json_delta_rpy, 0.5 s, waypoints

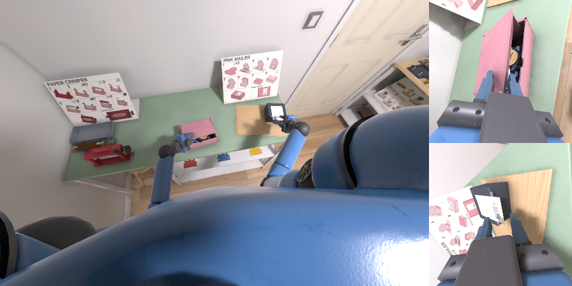R 497 -531 917, 68 -18 -71, -68 18 -71, 40. L 513 27 905, 58 -52 -62, -73 -2 -68, 32. Base. Camera 90 -14 1668, 42 -10 -90, -22 -97 0

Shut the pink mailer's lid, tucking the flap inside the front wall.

{"right": {"position": {"x": 0.4, "y": -0.1, "z": -0.2}}, "left": {"position": {"x": -10.4, "y": -1.7, "z": -8.0}, "rotation": {"roll": -0.2, "pitch": 31.4, "yaw": 2.2}, "grip": 0.53}, "base": {"forward": -0.1, "left": 0.0, "turn_left": 0.0}}
